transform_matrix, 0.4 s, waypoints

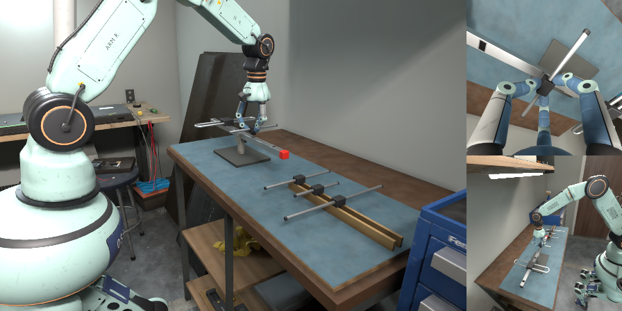R 456 250 143, -2 3 -100, -34 94 4, 23, tips 0 -13 145, 20 12 146, -19 11 146. Base. Camera 215 -677 396, 17 92 -35, 98 -18 0
matrix: -0.942 -0.336 -0.019 0.456 -0.336 0.941 0.035 0.250 0.006 0.039 -0.999 0.143; gripper: 0.023; thumb: 0.000 -0.013 0.145; index: 0.020 0.012 0.146; middle: -0.019 0.011 0.146
base: 0.000 0.000 0.000

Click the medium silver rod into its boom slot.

matrix: -0.942 -0.335 -0.019 0.455 -0.336 0.941 0.034 0.249 0.006 0.039 -0.999 0.133; gripper: 0.008; thumb: 0.000 0.010 0.131; index: -0.013 -0.006 0.122; middle: 0.014 -0.008 0.121
